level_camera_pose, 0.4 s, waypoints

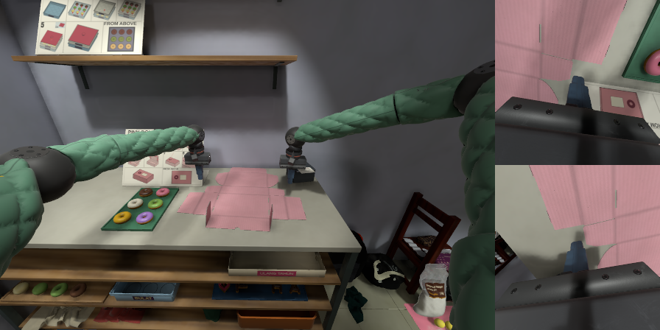R 199 430 747, -2 100 0, -100 -2 9, 0. L -229 430 786, 2 100 -1, -100 2 9, 0. Base. Camera 508, 0 42 91, 100 0 0
R550607437498600500400498509000 L443607447502600499400502509000 B500500500

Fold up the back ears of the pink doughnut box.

R551612439499600500400499509000 L442612449501600500400501509000
